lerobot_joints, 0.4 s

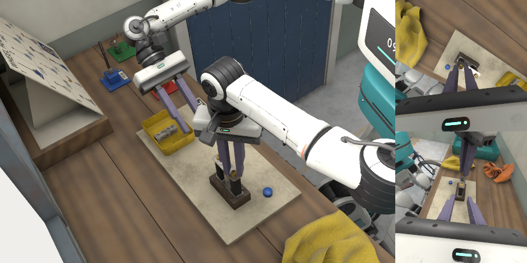R joints 95 30 -101 47 -29 90 -94, 555 -123 154, -25 75 -62, 95 33 0, 36. L joints 100 11 -89 74 -81 95 121, 506 24 135, 0 0 -100, 85 -53 0, 17. Torso joints 303. Camera 635 570 876, -8 -67 -73, -95 27 -14
{"right_j1.pos": 95.0, "right_j2.pos": 30.2, "right_j3.pos": -101.1, "right_j4.pos": 47.1, "right_j5.pos": -29.1, "right_j6.pos": 90.0, "right_j7.pos": -94.5, "right_grip.pos": 28, "left_j1.pos": 100.2, "left_j2.pos": 11.3, "left_j3.pos": -89.1, "left_j4.pos": 74.2, "left_j5.pos": -81.3, "left_j6.pos": 95.2, "left_j7.pos": 121.4, "left_grip.pos": 13, "t1.pos": 302.8}

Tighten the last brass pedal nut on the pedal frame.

{"right_j1.pos": 95.1, "right_j2.pos": 30.2, "right_j3.pos": -101.1, "right_j4.pos": 47.2, "right_j5.pos": -29.1, "right_j6.pos": 90.0, "right_j7.pos": -94.4, "right_grip.pos": 28, "left_j1.pos": 100.2, "left_j2.pos": 11.0, "left_j3.pos": -90.4, "left_j4.pos": 73.8, "left_j5.pos": -80.9, "left_j6.pos": 94.6, "left_j7.pos": 142.9, "left_grip.pos": 13, "t1.pos": 302.8}
